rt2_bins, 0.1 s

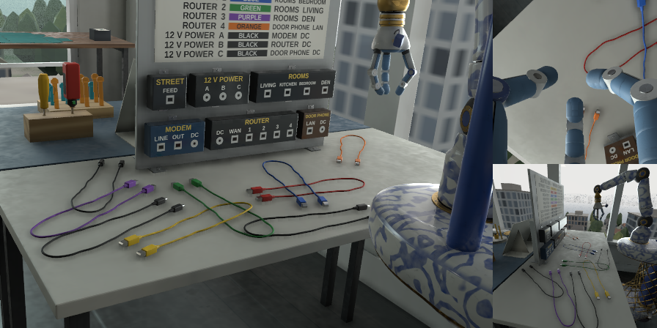R 438 -62 1075, -14 0 -99, 84 53 -12, 30, tips 0 -27 146, 18 11 146, -18 10 146. Base. Camera -645 831 1315, 85 -41 -32, -41 -91 7

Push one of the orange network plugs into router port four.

0 128 116 110 129 132 89 216 128 127 129 131 130 130 125 129 130 128 128 128
